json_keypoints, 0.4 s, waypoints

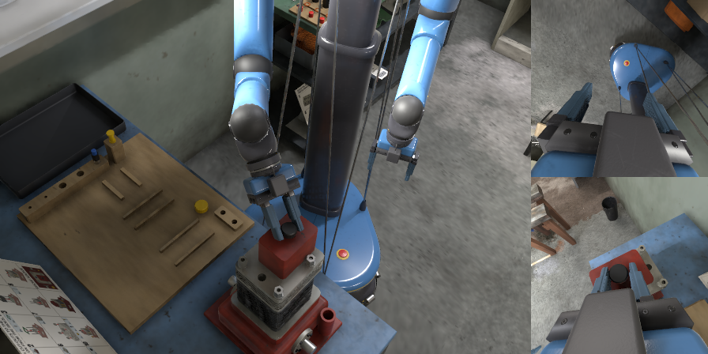R 606 61 1133, 45 54 -71, 76 -64 -1, 35. L 162 216 891, 0 0 -100, 0 -100 0, 94. Base. Camera 1188 216 2040, -59 -21 -78, -35 93 2
{"right": {"points": [551.8, -3.8, 1217.7, 585.0, 79.1, 1133.0, 627.2, 43.5, 1132.6]}, "left": {"points": [161.6, 216.8, 1011.2, 161.6, 159.5, 891.3, 161.8, 273.5, 891.0]}, "base": [0.0, 0.0, 0.000]}

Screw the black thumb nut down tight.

{"right": {"points": [547.2, -11.4, 1219.9, 580.6, 71.5, 1135.2, 622.8, 35.9, 1134.9]}, "left": {"points": [160.0, 216.5, 1011.5, 160.2, 159.3, 891.6, 160.4, 273.3, 891.4]}, "base": [-0.4, -0.3, 0.000]}
